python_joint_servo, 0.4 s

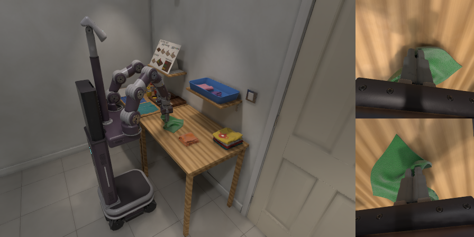R joints -21 21 24 104 0 25 -55, 417 -51 109, 8 4 -100, -96 26 -7, 4. L joints -7 25 28 92 5 31 -98, 473 129 98, 7 -6 -100, 98 -17 7, 4. Torso joints 648. Base. Camera -291 -1288 951, 47 72 -50, 84 -54 2
right.servo_j([-0.368, 0.363, 0.424, 1.823, 0.008, 0.441, -0.953])
right.gripper.move(0.004)
left.servo_j([-0.120, 0.435, 0.495, 1.598, 0.090, 0.542, -1.702])
left.gripper.move(0.004)
torso.move(0.648)
base.move(0.000, 0.000, 0.000)

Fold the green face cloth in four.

right.servo_j([-0.306, 0.388, 0.313, 1.677, -0.025, 0.625, -1.135])
right.gripper.move(0.000)
left.servo_j([-0.105, 0.366, 0.421, 1.578, 0.058, 0.660, -1.591])
left.gripper.move(0.000)
